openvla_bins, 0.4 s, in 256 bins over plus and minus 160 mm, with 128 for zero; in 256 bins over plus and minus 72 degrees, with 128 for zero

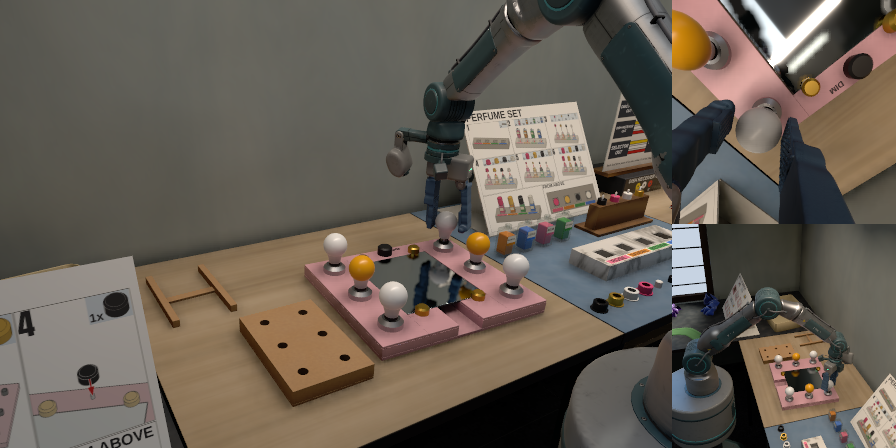R 205 -5 1130, -4 92 39, -88 -22 43, 54. Base. Camera 514, 4 -92 -39

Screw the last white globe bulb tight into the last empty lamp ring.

128 135 112 132 44 93 153 128 128 128
